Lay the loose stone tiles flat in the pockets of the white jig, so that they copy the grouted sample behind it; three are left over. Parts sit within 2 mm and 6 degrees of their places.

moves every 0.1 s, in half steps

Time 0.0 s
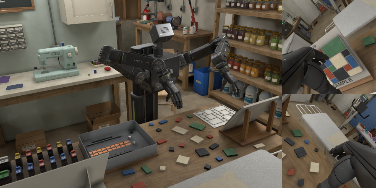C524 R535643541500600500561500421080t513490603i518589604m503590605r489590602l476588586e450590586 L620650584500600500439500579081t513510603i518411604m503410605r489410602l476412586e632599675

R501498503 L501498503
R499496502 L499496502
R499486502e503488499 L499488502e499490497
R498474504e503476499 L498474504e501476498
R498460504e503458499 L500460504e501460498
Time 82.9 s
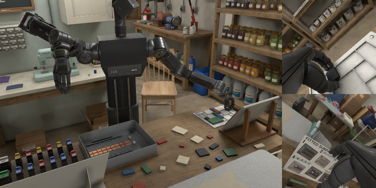C524 R421595489500600500521500402080t513490603i518589604m503590605r489590602l476588586e363542566 L644705639500600500410500456032t512483605i520439605m505439605r491464548l482465544e558639662

Lr500502506l501502505
Lt501500500m500499500
Ll501501503
Lr500500502
Ll500500501
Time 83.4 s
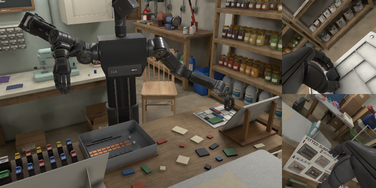C524 R421595489500600500521500402080t513490603i518589604m503590605r489590602l476588586e363542566 L644705639500600500410500456032t513483605i520439605m505438605r491466555l482468549e558639662

hold
hold
L498488501
L496476499
L480466489500506500500
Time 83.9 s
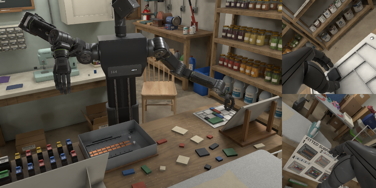C524 R421595489500600500521500402080t513490603i518589604m503590605r489590602l476588586e363542566 L644703639500600500410500456032t513483605i520439605m505438605r491466555l482467550e558638663

L460462476500514500500t500502500i500497500m500498500
L431464455500524500500t500503500m500497500e462488540
L407470437498532501500e453488545
L389476426498538501500i500499500
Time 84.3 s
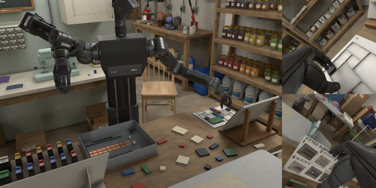C524 R421595489500600500521500402080t513490603i518589604m503590605r489590602l476588586e363542566 L634697632501600500405501468038t513486605i520436605m505435605r491466555l482467550e553637668

L381482420499542502500
L377486419499542502500
L377490419499544502500e456492527
L376492417499544502500e460492522
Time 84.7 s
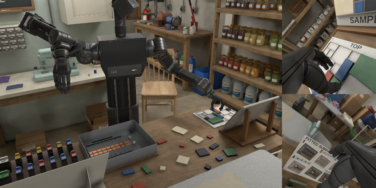C524 R420595489500600500521500402080t513490603i518589604m503590605r489590602l476588586e363542566 L615695619501600501400501490038t513486605i520436605m505435605r491466555l482467550e545636674

L379494418498544501500e468494518
L378494416498542501500e470498513
L378496416499542502500
L376496417499544502500
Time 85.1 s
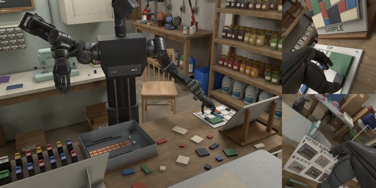C524 R420595489500600500521500402080t513490603i518589604m503590605r489590602l476588586e363542566 L597694606501600500401501513038t513486605i520436605m505435605r491466555l482467550e540636676

L378498416499544502500
L378498416499544502500e489514491
L378500416498544501500e494520485
L378500416498544501500e496524480
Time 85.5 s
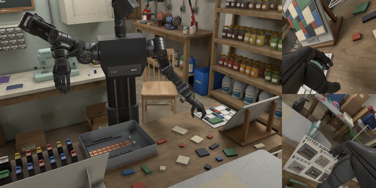C524 R420595489500600500521500402080t513490603i518589604m503590605r489590602l476588586e363542566 L578694593501600500407501535038t513486605i520436605m505435605r491466555l482467550e537638674

L377502419499544502500e497530474
L378502416499542502500e498534465
L379502418501544502500e499540459
L378504416501544502500e499544452
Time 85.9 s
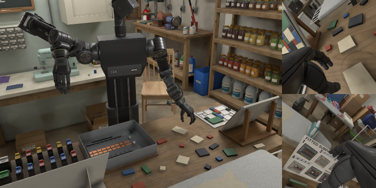C524 R420595489500600500521500402080t513490603i518589604m503590605r489590602l476588586e363542566 L559694580501600500417500556038t513486605i520436605m505435605r491466555l482467550e536643670

L379504418501544502500e495546445
L378506416499544502500e493548440
L379508418499544502500e489548434
L379510418498544501500e480550431
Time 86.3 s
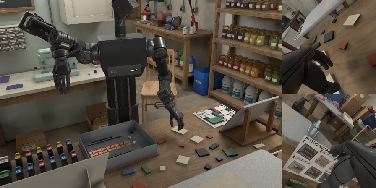C524 R420595489500600500521500402080t513490603i518589604m503590605r489590602l476588586e363542566 L541696567500600501432500573038t513486605i520436605m505435605r491466555l482467550e535651661

L381512420498544501500e455550432
L392514427498538501500e451542437
L409516437499534502500e459534445
L433516455499526502500e477522457
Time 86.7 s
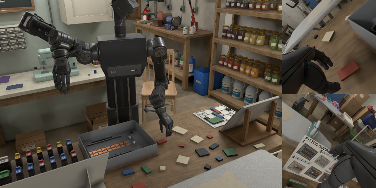C524 R420595489500600500521500402080t513490603i518589604m503590605r489590602l476588586e363542566 L524698556501600500448500585038t513486605i520436605m505435605r491466555l482467550e529658651

L456516471e489514470
L477512484500510500500e496506485
Le498502492
hold
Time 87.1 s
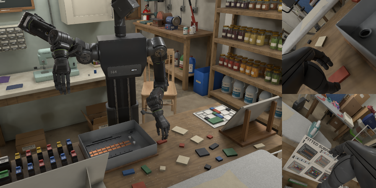C524 R420595489500600500521500402080t513490603i518589604m503590605r489590602l476588586e363542566 L520700553501600500453500588038t513486605i520436605m505435605r491466555l482467550e527659647

hold
L499500502
hold
L501502502
L504510501499498502500
L508522498499496502500
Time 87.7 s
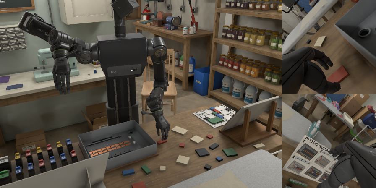C524 R420595489500600500521500402080t513490603i518589604m503590605r489590602l476588586e363542566 L520701552500600500452500588038t513486605i520436605m505435605r491466555l482467550e527659647

L508528498
L506530500
L504526501
L502520501t500496500i500503500m500503500
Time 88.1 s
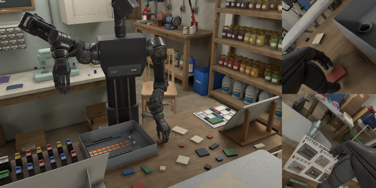C524 R420595489500600500521500402080t513490603i518589604m503590605r489590602l476588586e363542566 L521705552500600500451500587038t513486605i520436605m505435605r491466555l482467550e527660647

L501514502t500490500i500508500m500508500
L501510502t500496499i500504500m500504500
Lt500493498i500503499m500503499r500500499
Lt501489497i499505499m500505498r500500497l500500498
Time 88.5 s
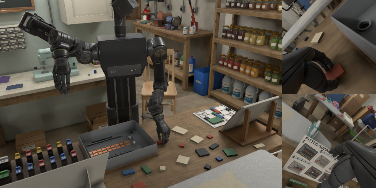C524 R420595489500600500521500402080t513490603i518589604m503590605r489590602l476588586e363542566 L521707552500600500451500587025t513479604i520441605m505441605r491466555l482467550e527660647

Lt501486497i499507499m500506498l501500498
hold
Lr500500498l501499498
Lr500500498
L501498502r500500498l500500498
L503488503r500500498l500500498
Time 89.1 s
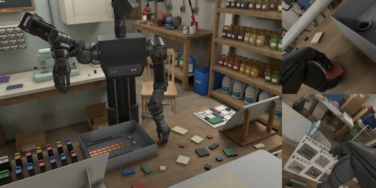C524 R420595489500600500521500402080t513490603i518589604m503590605r489590602l476588586e363542566 L521707552500600500451500587022t513477604i520442605m506442605r492466551l482467546e527660647

L508478506500498500500
L526470518500492500500r500500498l500499498
L549468532500482500500
L579468550500472500500
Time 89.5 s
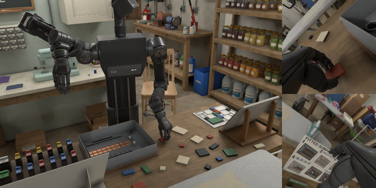C524 R420595489500600500521500402080t513490603i518589604m503590605r489590602l476588586e363542566 L525703555499600500447500585022t513477604i520442605m506442605r492466549l482466544e527659649

L606472565500464500500r500499499l500499499e524470555
L622476575500460500500e528466561
L629480579500456500500e525462559
L631484581499454498500e520462557
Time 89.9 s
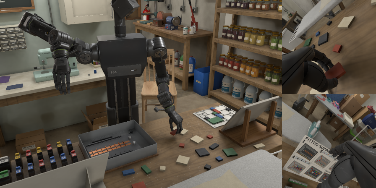C524 R420595489500600500521500402080t513490603i518589604m503590605r489590602l476588586e363542566 L544699566499600500430499571022t513477604i520442605m506442605r492465548l482465543e531654658

L633488580499454498500r500499499
L633490580499454498500
L633490580501454498500
L634492582501454498500
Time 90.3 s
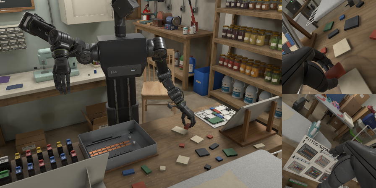C524 R420595489500600500521500402080t513490603i518589604m503590605r489590602l476588586e363542566 L564697578499600499415500552022t513477604i520442605m506442605r492464547l482465543e534648665

L634492582501454498500e516474527
L634494582499454498500e519476522
L634494582499454498500
L634496582500454500500
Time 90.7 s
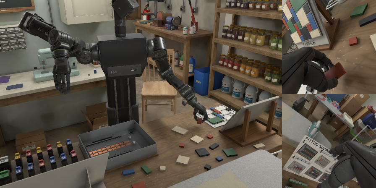C524 R420595489500600500521500402080t513490603i518589604m503590605r489590602l476588586e363542566 L585697590499600499405500530022t513477604i520442605m506442605r492464547l482465543e536644669

L634496582502454499500
L634498582502454499500e529494494
L634498582501454498500e535496490
L634500582501454498500e539498485
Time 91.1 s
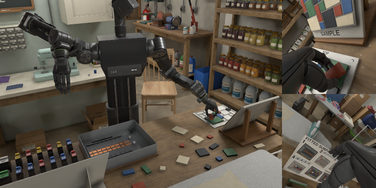C524 R420595489500600500521500402080t513490603i518589604m503590605r489590602l476588586e363542566 L605696603499600499400499507022t513477604i520442605m506442605r492464547l482465543e541643669

L632500583499454498500e544502479
L634500582499454498500e549502474
L632502583499454498500e553502468
L632504583502454499500e559500460
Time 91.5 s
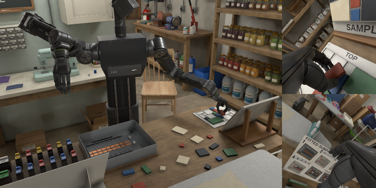C524 R420595489500600500521500402080t513490603i518589604m503590605r489590602l476588586e363542566 L626697615500600499402499483022t513477604i520442605m506442605r492464547l482465543e548643665

L629506579502454499500e564498455
L617508573502458499500e563496453
L599510561501464498500e556496457
L572512546501474498500
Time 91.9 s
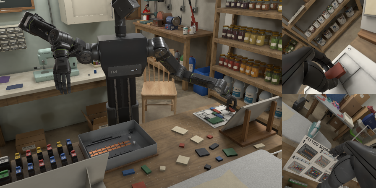C524 R421595489500600500521500402080t513490603i518589604m503590605r489590602l476588586e363542566 L644698626499600499407499462022t513477604i520442605m506442605r492464547l482465543e558642659

L549512532501482498500
hold
L511504509
hold
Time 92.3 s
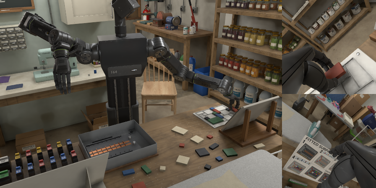C524 R421595489500600500521500402080t513490603i518589604m503590605r489590602l476588586e363542566 L648700629500600500410500457022t513477604i520442605m506442605r492464547l482465543e561642655

hold
hold
L499512502500498500500
L498522501500496500500
L496526501
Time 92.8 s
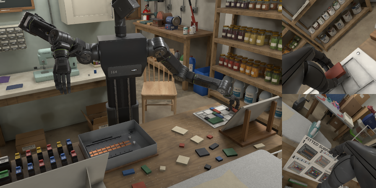C524 R421595489500600500521500402080t513490603i518589604m503590605r489590602l476588586e363542566 L649701629500600500410500456022t513477604i520442605m506442605r492464547l482465543e561643654

L498522501
L499514502500498500500
L499508502t500492498i500505499m499504500
Lt500497500i500502500m500501500
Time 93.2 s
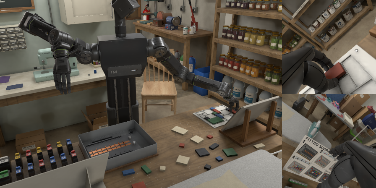C524 R421595489500600500521500402080t513490603i518589604m503590605r489590602l476588586e363542566 L648704629500600500411500455023t513477604i520442605m505442605r492464547l482465543e561644653

L498502501t500501500i500499500m500499500
Lt500501500i500499500
Lt500502500i500498500m500498500
Lt500503500i500498500
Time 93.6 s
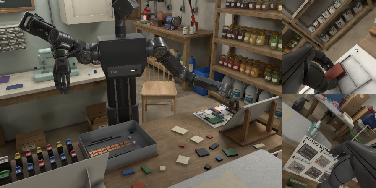C524 R420595489500600500521500402080t513490603i518589604m503590605r489590602l476588586e363542566 L648704629500600500411500455025t512478604i520440606m506440605r492464547l482465543e561644653

Lm500498499
Lt501503500m500500499
Lm500501500
Lt501503500
Lt501503501m500501500
hold
Lt500503501
hold
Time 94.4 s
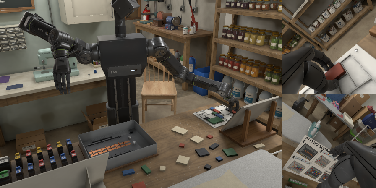C524 R420595489500600500521500402080t513490603i518589604m503590605r489590602l476588586e363542566 L648704629500600500411500455028t513480604i520438606m506440605r492464547l482465543e561644653

hold
L499488502
L492478502500502500500
L471470506500508500500t500501500
L441468506500518500500t500502500i500498500m500497501r500500501l500500502
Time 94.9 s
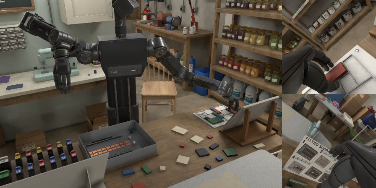C524 R421595489500600500521500402080t513490603i518589604m503590605r489590602l476588586e363542566 L646702629500600500410500457031t513482604i520438606m506440605r492464547l482465543e560643655

L408470491500530500500t500503500i500497500m500496501r500502505l500501503
L385470469500540500500t500503500r500501504l501502505e425488572
L375472442498544501500l500501503e430488562
L377476419498546501500r500500502l500500503
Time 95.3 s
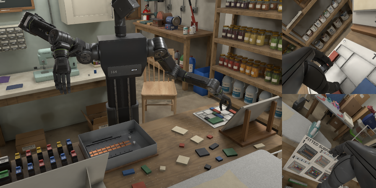C524 R420595490500600500521500402080t513490603i518589604m503590605r489590602l476588586e363542566 L630697624501600500403501475037t513485604i520436606m506436605r492465552l482467547e550642665

L383484403499548502500t500501500l500500501
L391486390499548502500r500500502l500500501
L397490382499550502500r500500502l500500501
L404492376499550502500e504506491
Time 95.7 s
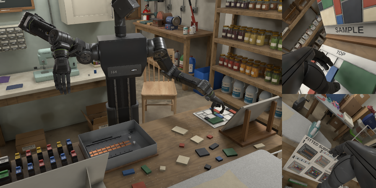C524 R420595489500600500521500402080t513490603i518589604m503590605r489590602l476588586e363542566 L613695607500600500400500501038t512486604i520436606m506436605r492466554l482467549e544643668

L409494372498550501500e517510480
L414494369498550501500r500501501l501501501e527512469
L420496367498550501500e534518459
L423496364499548502500e539522447
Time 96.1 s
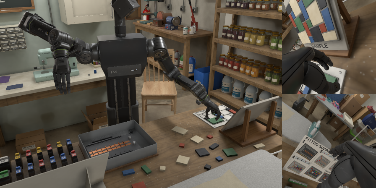C524 R420595489500600500521500402080t513490603i518589604m503590605r489590602l476588586e363542566 L600694587501600500404500527038t512486604i520436606m506436605r492466555l482468550e547645664

L429498362501550502500e544524435
L432498359500548500500e547524424
L438500358498550501500
L441502355498550501500
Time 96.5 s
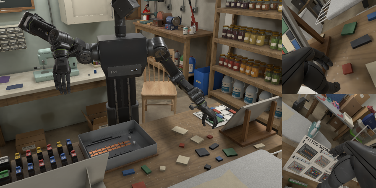C524 R420595489500600500521500402080t513490603i518589604m503590605r489590602l476588586e363542566 L590695565500600500414500550038t512486604i520436606m506436605r492466555l482468550e553649653

L449502352498550501500
L456504353498550501500
L465504350498550501500
L473508350498548501500
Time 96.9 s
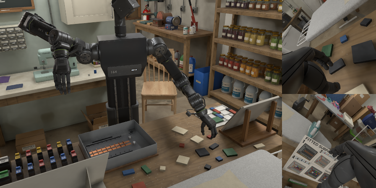C524 R420595489500600500521500402080t513490603i518589604m503590605r489590602l476588586e363542566 L583696542500600501430500571038t513486604i520436606m506436605r492467555l482468550e560652636

L487510348498548501500
L503512351498548501500
L523514369498544501500
L538512393498538501500
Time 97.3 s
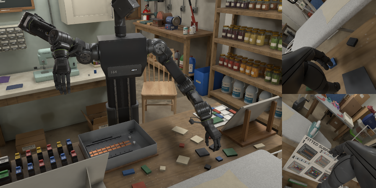C524 R420595489500600500521500402080t513490603i518589604m503590605r489590602l476588586e363542567 L583699519499600501450499586038t512486604i520436606m506436605r492467555l482468550e564651616

L544510427498528499500
L539506455498520499500
L527504478
hold
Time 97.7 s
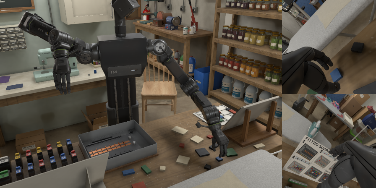C524 R420595489500600500521500402080t513490603i518589604m503590605r489590602l476588586e363542567 L589700512500600501459499591038t512486604i520436606m506436605r492467555l482468550e567648607

hold
hold
hold
L505510496
L510520493
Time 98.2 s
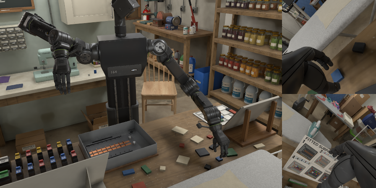C524 R420595489500600500521500402080t513490603i518589604m503590605r489590602l476588586e363542567 L589701511500600500459500591038t512486604i520436606m506436605r492467555l482468550e567648606

L510526491
L507528494
L502524499
L501520502t500497500i500504500m500503500
